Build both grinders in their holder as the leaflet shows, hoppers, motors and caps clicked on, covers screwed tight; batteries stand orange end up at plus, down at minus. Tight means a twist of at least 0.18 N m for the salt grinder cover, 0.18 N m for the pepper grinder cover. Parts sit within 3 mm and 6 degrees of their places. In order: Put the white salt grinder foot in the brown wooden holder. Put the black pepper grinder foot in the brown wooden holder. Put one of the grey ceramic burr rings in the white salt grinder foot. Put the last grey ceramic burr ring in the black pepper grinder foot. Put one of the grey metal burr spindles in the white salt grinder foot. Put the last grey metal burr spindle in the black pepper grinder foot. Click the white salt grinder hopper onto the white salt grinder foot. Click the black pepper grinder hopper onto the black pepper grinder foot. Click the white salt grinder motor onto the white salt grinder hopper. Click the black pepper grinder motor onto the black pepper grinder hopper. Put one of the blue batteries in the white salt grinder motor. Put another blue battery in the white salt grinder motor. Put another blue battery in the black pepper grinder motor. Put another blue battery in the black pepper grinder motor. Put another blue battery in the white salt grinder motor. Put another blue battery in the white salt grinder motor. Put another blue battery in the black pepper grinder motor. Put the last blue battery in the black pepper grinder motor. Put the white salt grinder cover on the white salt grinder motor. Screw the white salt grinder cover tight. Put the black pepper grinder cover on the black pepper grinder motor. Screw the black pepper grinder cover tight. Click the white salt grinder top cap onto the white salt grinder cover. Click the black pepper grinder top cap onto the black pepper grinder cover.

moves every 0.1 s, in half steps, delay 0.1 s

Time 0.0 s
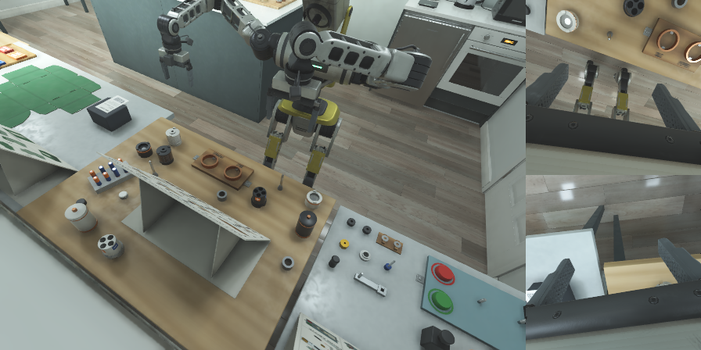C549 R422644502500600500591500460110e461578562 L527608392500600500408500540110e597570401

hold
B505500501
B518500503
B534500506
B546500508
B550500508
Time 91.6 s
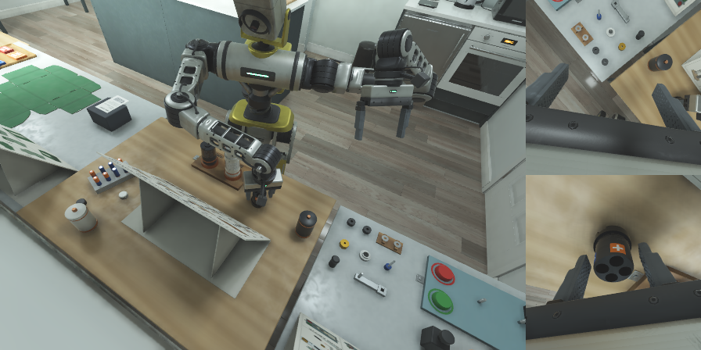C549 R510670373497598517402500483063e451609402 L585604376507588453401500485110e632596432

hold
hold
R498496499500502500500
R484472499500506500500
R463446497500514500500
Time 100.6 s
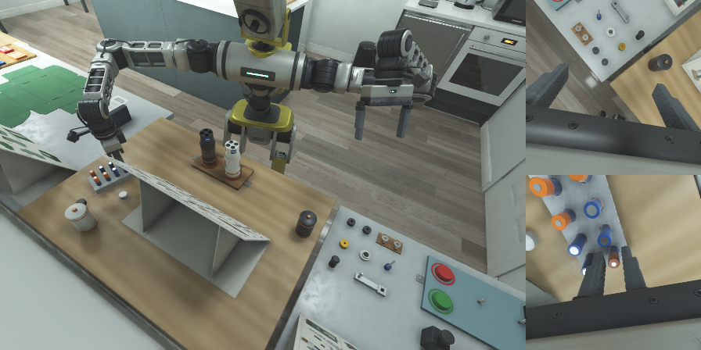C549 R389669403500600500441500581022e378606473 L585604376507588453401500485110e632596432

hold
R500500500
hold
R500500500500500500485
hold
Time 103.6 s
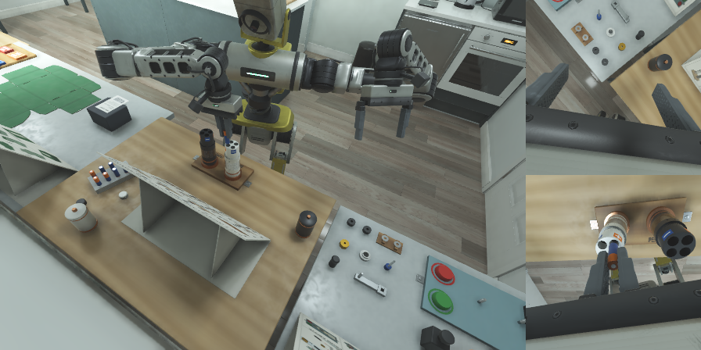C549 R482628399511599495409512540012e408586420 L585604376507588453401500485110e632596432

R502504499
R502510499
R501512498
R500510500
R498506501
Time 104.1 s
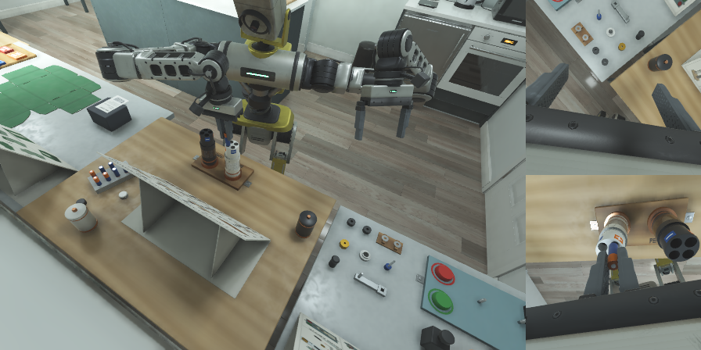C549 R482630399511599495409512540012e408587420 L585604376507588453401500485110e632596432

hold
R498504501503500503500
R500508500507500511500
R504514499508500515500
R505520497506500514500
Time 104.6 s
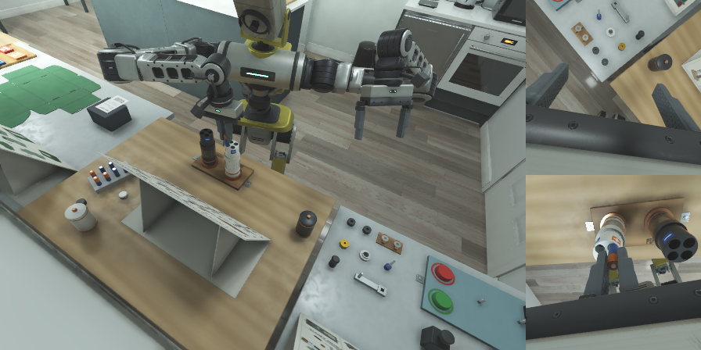C549 R482632399506600498409506541012e409588419 L585604376507588453401500485110e632596432

R503520497503500511500
R502518499
R502510501
hold
hold
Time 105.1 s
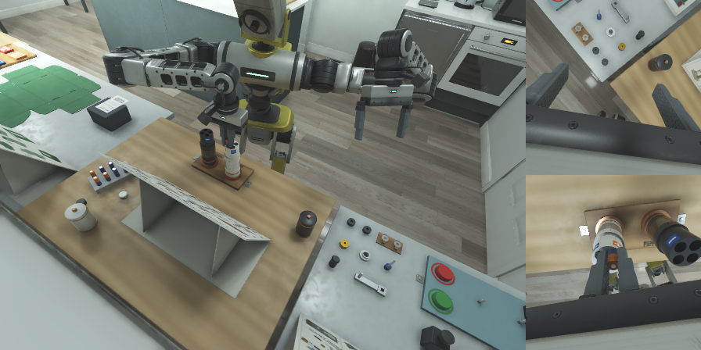C549 R483636399500600501409500541012e414588415 L585604376507588453401500485110e632596432

hold
R500502500500500500514
R500502500500500500509
hold
hold
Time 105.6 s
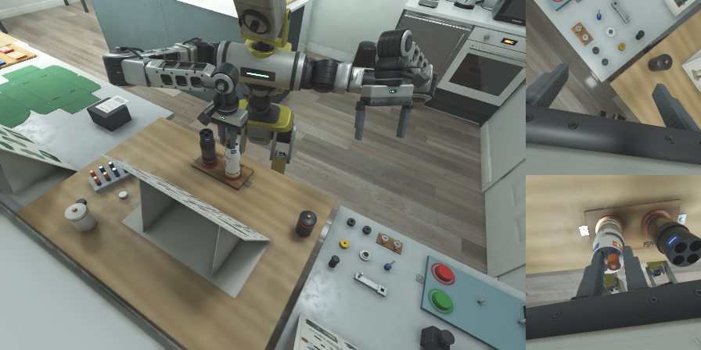C549 R483636399500600500409500541021e413588415 L585604376507588453401500485110e632596432

R498482499
R494452500e497472510
R468446497500504500500e476472524
R428470491500508500500e446498540
R396500486500512500500e425516557
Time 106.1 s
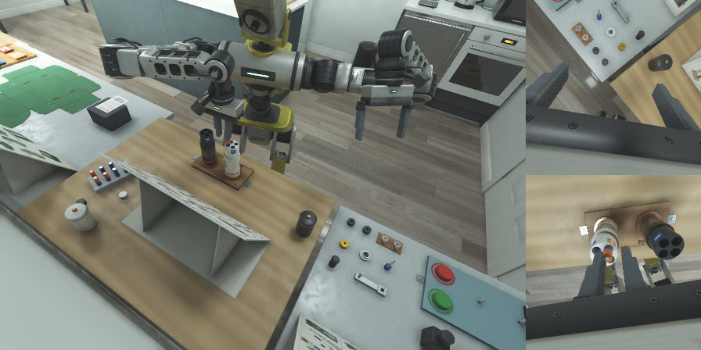C549 R478628398500600500409500542021e412584418 L585604376507588453401500485110e632596432

R387516485500514500500
R389524486500516500500
R391528487500516500500
R391530487500518500500
R391530487499518502500
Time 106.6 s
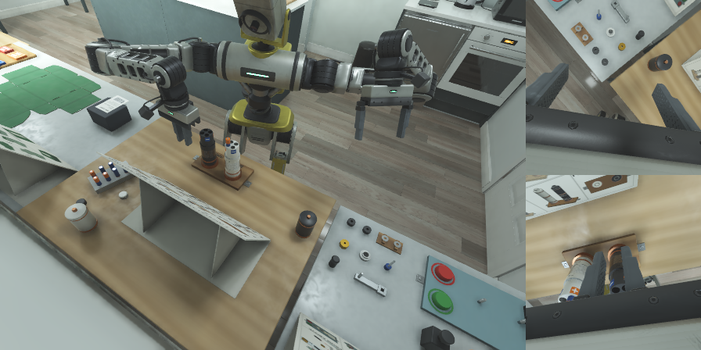C549 R448633394501600500416501555021e393591435 L585604376507588453401500485110e632596432

R391530487499518502500e465518561
R389530486499520502500e470516560
R392530485500520500500e476516553
R392534485500518500500
R392534485499518502500
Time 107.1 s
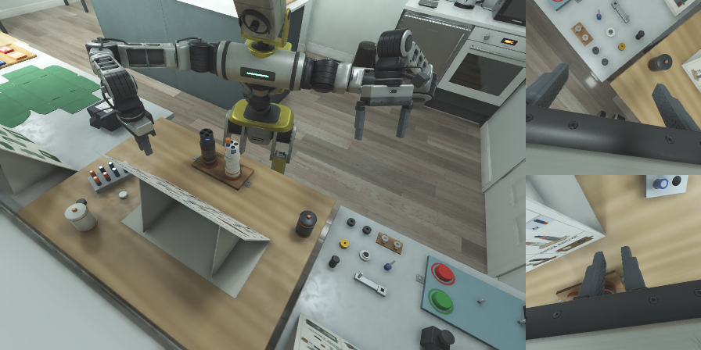C549 R418642390501600500428501569021e383597451 L585604376507588453401500485110e633596432

R393536487499516502500
R395540488499516502500
R398544486499514502500
R412548488499512502500
R438552492500510500500
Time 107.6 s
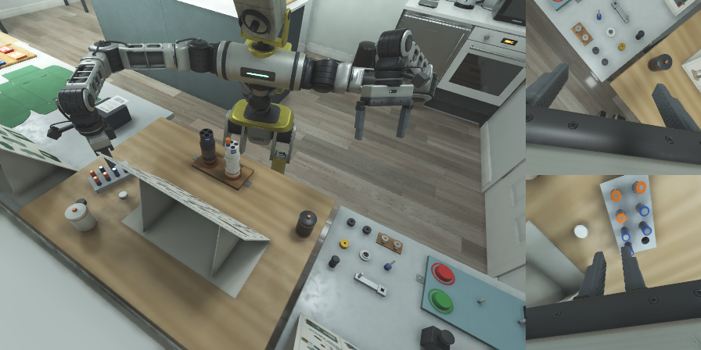C549 R390653387500600500438500579021e381602458 L585604376507588453401500485110e633596432

R466540494
R488518497498502501500
hold
hold
hold
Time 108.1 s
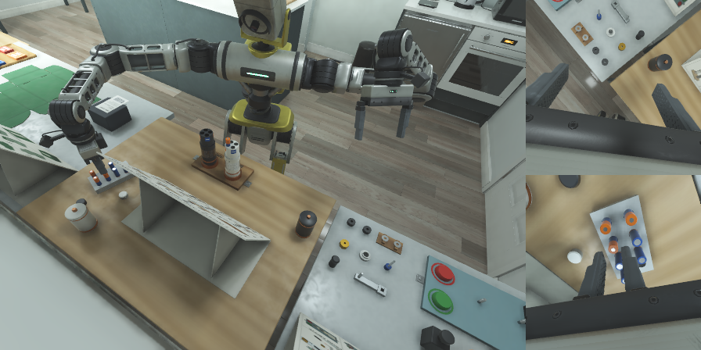C549 R383659386500600500441500581021e381604459 L585604376507588453401500485110e632596432

hold
hold
hold
hold
R501514498
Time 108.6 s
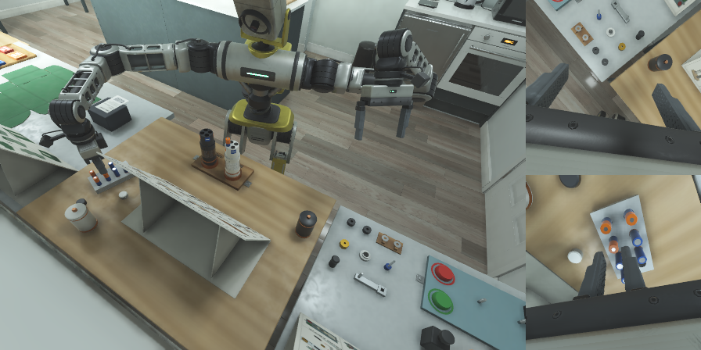C549 R383659386500600500441500581021e381604459 L585604376507588453401500485110e632596432

R501528498
R500538500e499502496
R499538502
R500528500500500500500
R500520500
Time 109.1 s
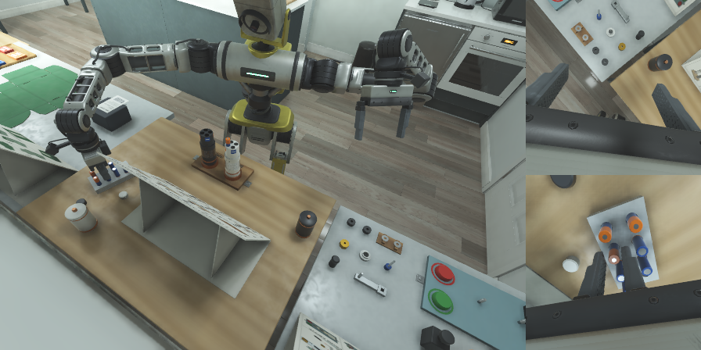C549 R383667386500600500441500581021e381605458 L585604376507588453401500485110e632596432

R500510500
hold
hold
R500500500500500500486
hold
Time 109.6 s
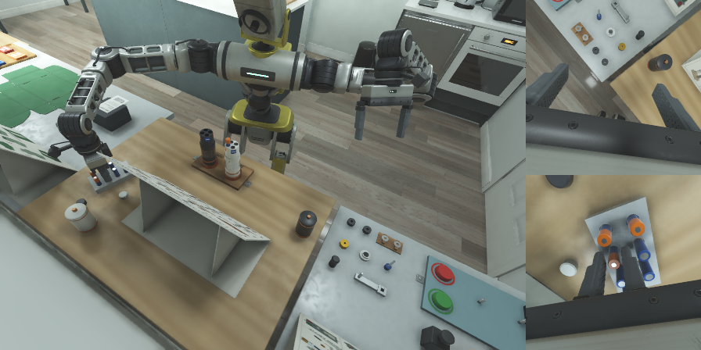C549 R383669386500600500441500581021e381606458 L585604376507588453401500485110e632596432

hold
hold
hold
hold
R500494500
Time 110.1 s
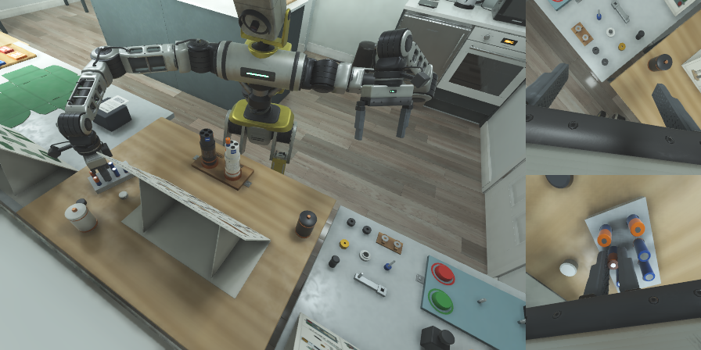C549 R383669386500600500441500581012e381606458 L585604376507588453401500485110e632596432

R501466498
R506434495
R521410492
R538398490
R554400495498498499500
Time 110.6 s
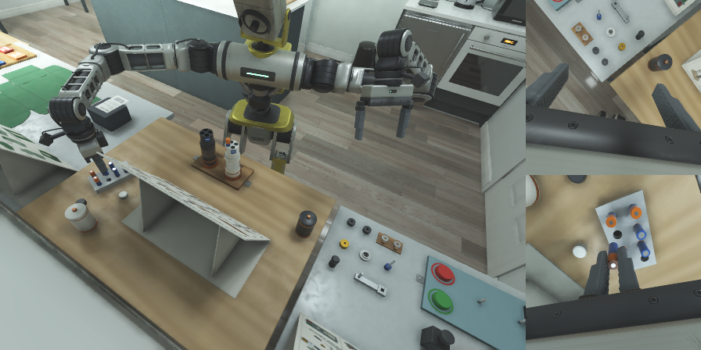C549 R386654385500600500441500581012e381603457 L585604376507588453401500485110e632596432

R568408501499496498500
R581418507499494498500e506472487
R588428512499496498500e509468484
R596440514499496498500
R602448516499494498500
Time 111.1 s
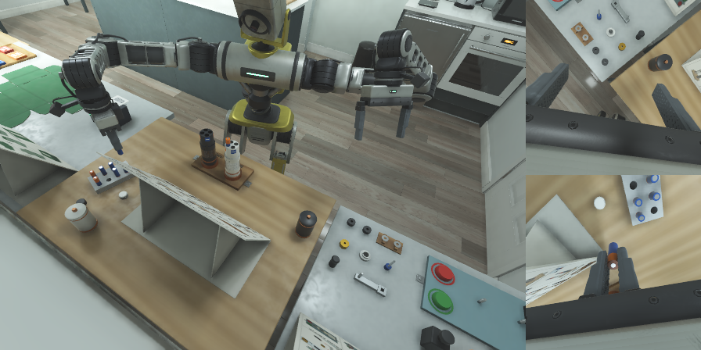C549 R407631386501600498439503579012e383595454 L585604376507588453401500485110e632596432

R608454515497494495500
R611460514497494495500
R611466514499494498500
R612470516499494498500e531468453
R612472516497496495500e534464454
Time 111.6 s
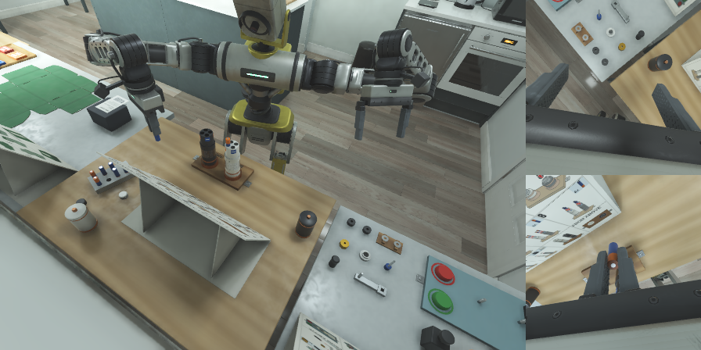C549 R436620390503600495434506575012e388590444 L585604376507588453401500485110e632596432

R612476516497496495500e539466453
R614482517497494495500
R616486518497494497500
R615492519497494497500
R613502521e565472450
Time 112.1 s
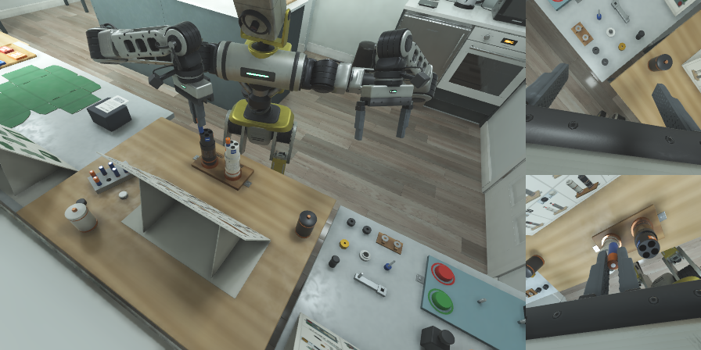C549 R467614395506600493431510572012e400581430 L585604376507588453401500485110e632596432

R603524524499496496500e561482456
R588546526499496498500e551498461
R551562517499496498500e527516473
R516564509
R499542504
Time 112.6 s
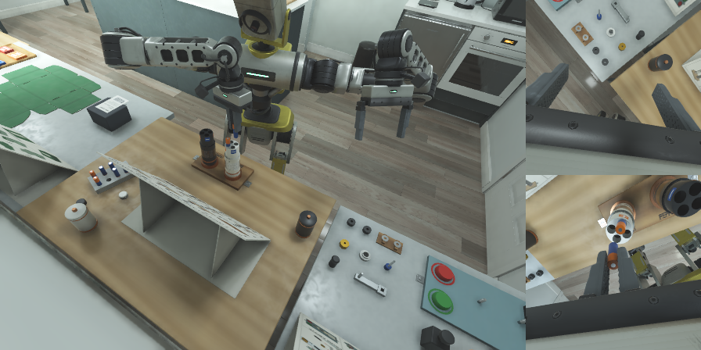C549 R489625401508599492429511569012e414578419 L585604376507588453401500485110e632596432

hold
hold
hold
hold
hold
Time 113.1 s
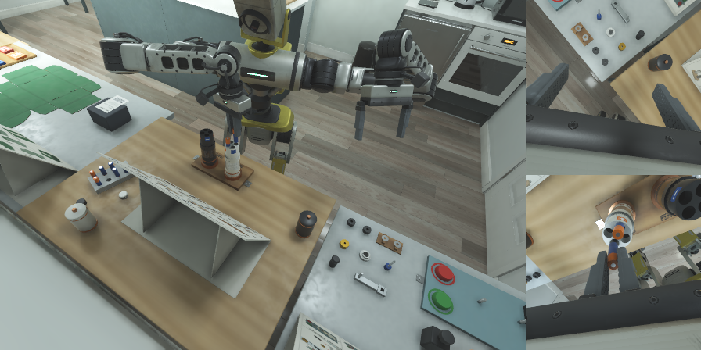C549 R489628401508599492429512569012e413581418 L585604376507588453401500485110e632596432

hold
hold
R498500499
hold
hold
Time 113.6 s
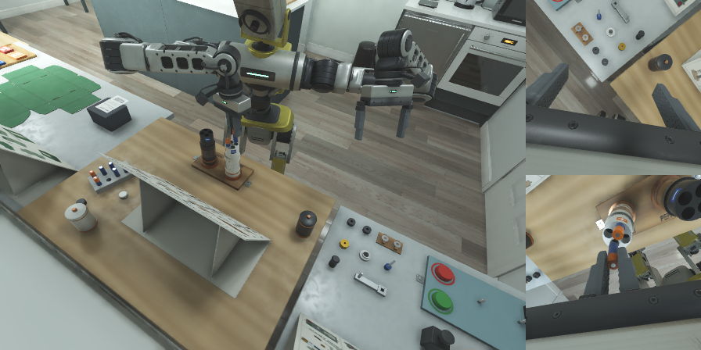C549 R489628401508599492429512569012e413581418 L585604376507588453401500485110e632596432

hold
R502508501
R502512499501500498500
R502512499
R500508500
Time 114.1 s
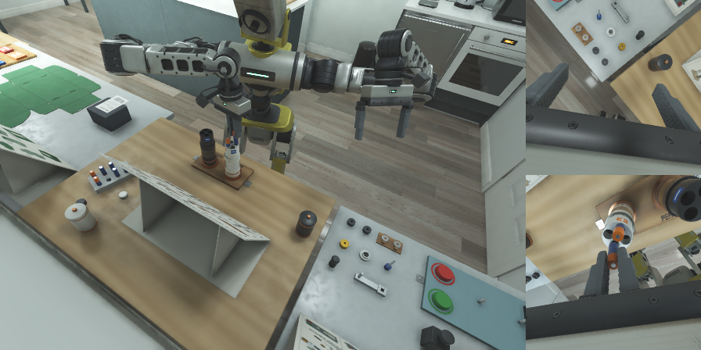C549 R489630401509599492429512569012e413581418 L585604376507588453401500485110e632596432

R497504503
R497502503
R500506500505500506500
R503510497509500511500
R505516497511500512500
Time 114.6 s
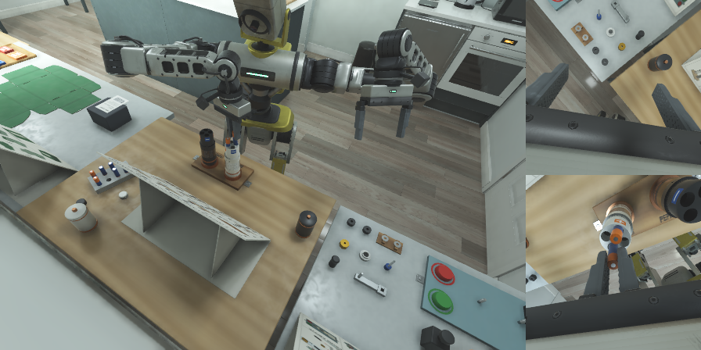C549 R489631401507600494429509569012e413582417 L585604376507588453401500485110e632596432

R503522497509500511500
R501520498
R500514500
R500508500
hold
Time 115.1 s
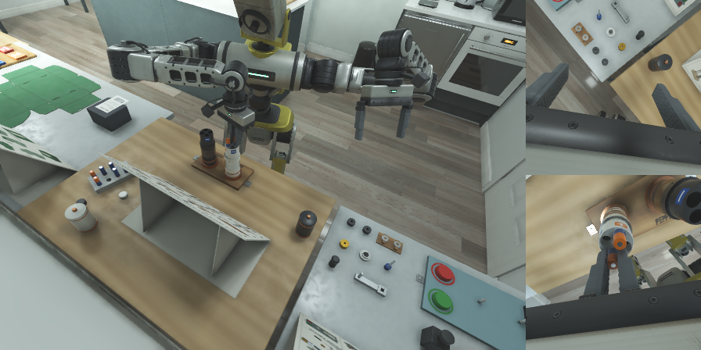C549 R489636401500600500428501570012e418583414 L585604376507588453401500485110e632596432

hold
R500500500502500501515
R500500500502500501509
hold
hold
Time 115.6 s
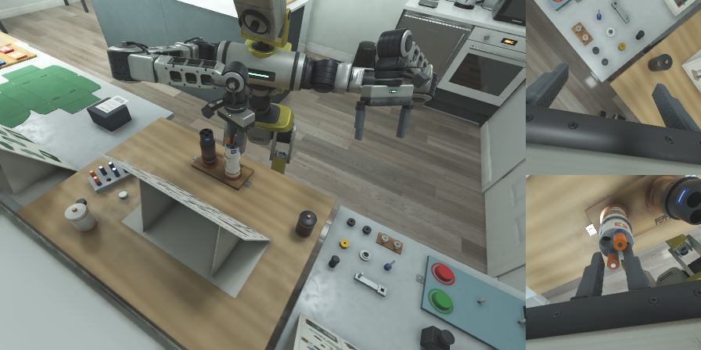C549 R489636401500600500428500570021e418584414 L585604376507588453401500485110e632596432

R500494500
R498466499
R488440497498504499500
R450446492498510499500e461476532
R411468484500516500500e431494549
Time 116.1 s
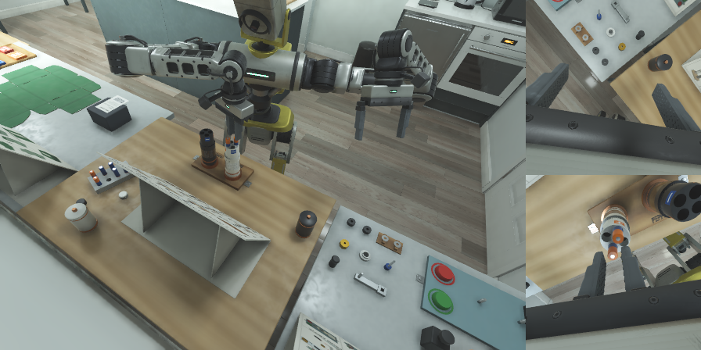C549 R487628400500600499430501571021e418581415 L585604376507588453401500485110e632596432

R389494482502518501500e421514556
R387512481502520501500e422526558
R387520481500524500500e430530561
R387522479500526500500e438528563
R389524480499526502500
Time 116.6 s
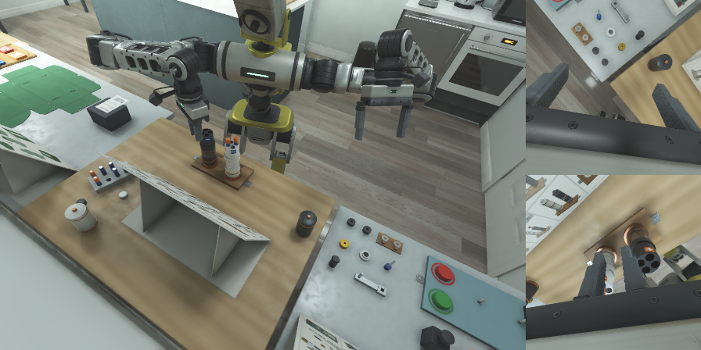C549 R457628395501600500445501584021e398584430 L585604376507588453401500485110e632596432

R389526480499526502500
R389528482499528502500
R387528481499528502500
R389528480500528500500
R391530480500526500500e482514539
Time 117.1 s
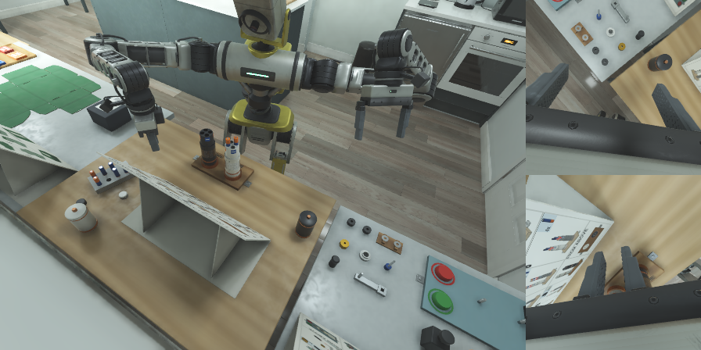C549 R427635390501600500468500595021e386593446 L585604376507588453401500485110e632596432

R391532480499526502500
R389530480499526502500
R391536480499526502500
R393540481499524502500
R397546482500522500500
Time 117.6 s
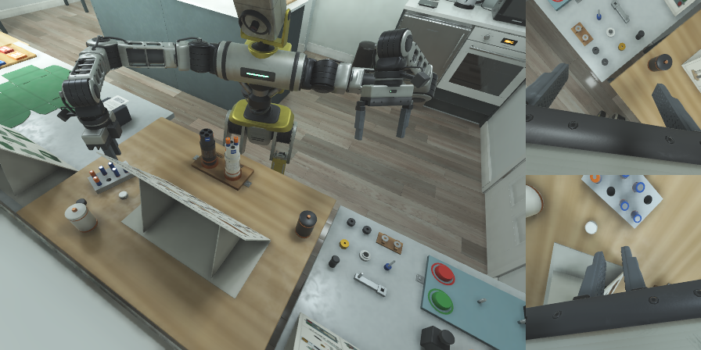C549 R397645385500600500492500600021e382597454 L585604376507588453401500485110e632596432

R405552482500520500500
R429558485499514502500
R457556489499510502500e503512490
R483536495e502502494
R497512497
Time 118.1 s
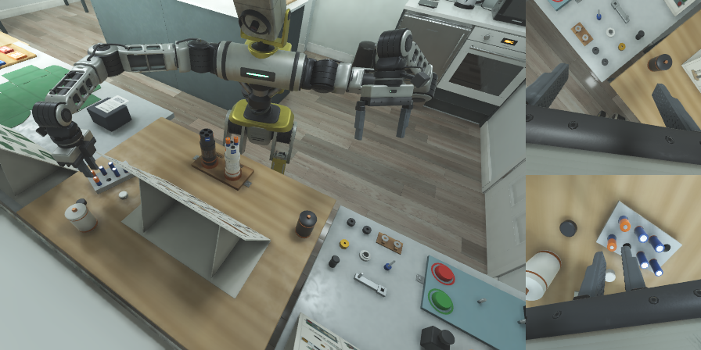C549 R377659381500600501507499600021e382602453 L585604376507588453401500485110e632596432

R501500498498500501500
hold
hold
hold
hold
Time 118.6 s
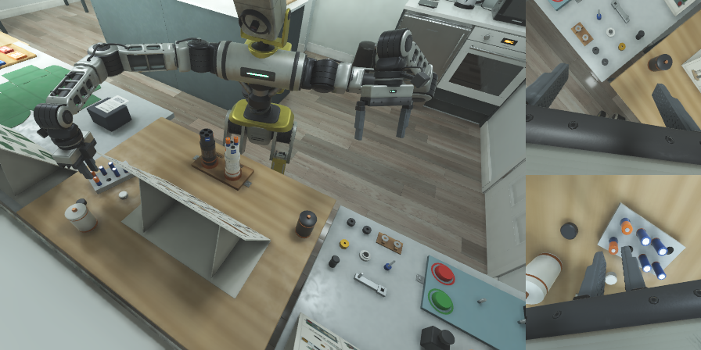C549 R377659381500600500507500600021e382601453 L585604376507588453401500485110e632596432

R502514501
R502528501
R500538500
R500538500
R501530498
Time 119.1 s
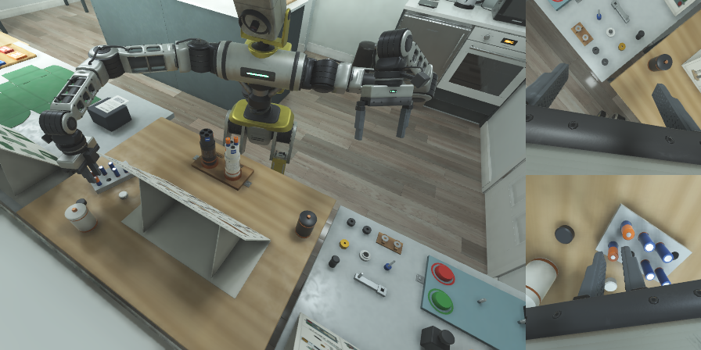C549 R377665381500600500507500600021e382603453 L585604376507588453401500485110e632596432

R500520500
hold
R500502500
hold
R500500500
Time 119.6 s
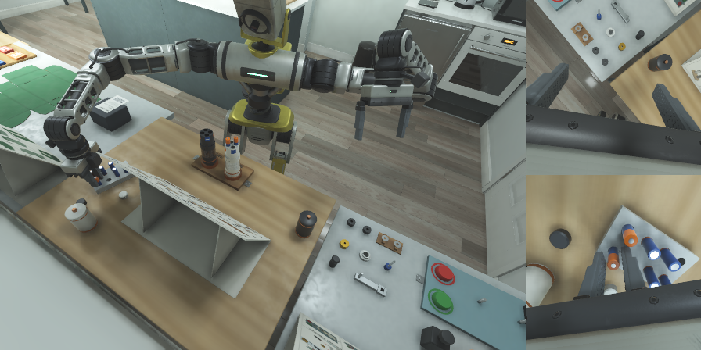C549 R378669381500600500507500600021e382605453 L585604376507588453401500485110e632596432

R500500500500500500486
hold
hold
hold
R500494500
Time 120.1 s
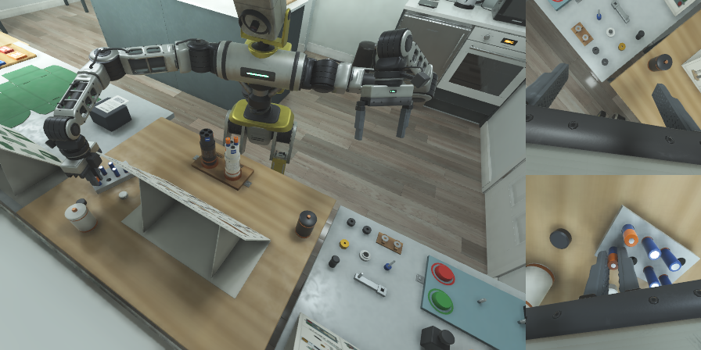C549 R378669381500600500507500600012e382605453 L585604376507588453401500485110e632596432

R504468501
R513438506500498500500
R543430517498492499500
R575438528498488499500
R594446536498486499500
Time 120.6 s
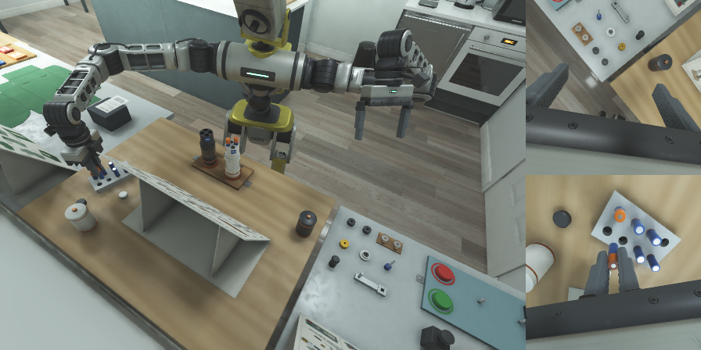C549 R384657384500600499503501600012e381602455 L585604376507588453401500485110e632596432

R599452538496482499500
R601456538496480499500e496486520
R601456538496480499500e500482508
R603458539496480499500e502482499
R603458539497478497500
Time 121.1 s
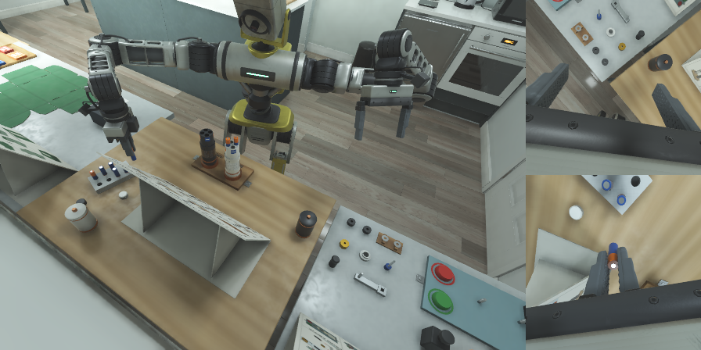C549 R411644394500600494486506599012e380598462 L585604376507588453401500485110e632596432

R603458539497478497500
R605458539497478497500
R605458539497480497500
R603460539497480497500
R603460539497482497500
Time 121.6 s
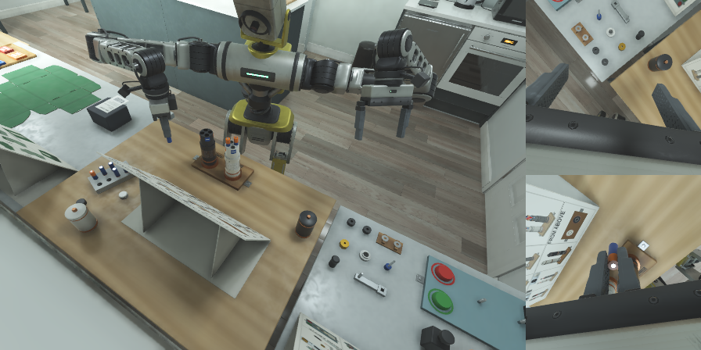C549 R438633404502600490467510594012e382593456 L585604376507588453401500485110e632596432

R601466538499484498500e533454443
R585484531499488498500
R562502523499492498500
R534506512
R512504503501498498500
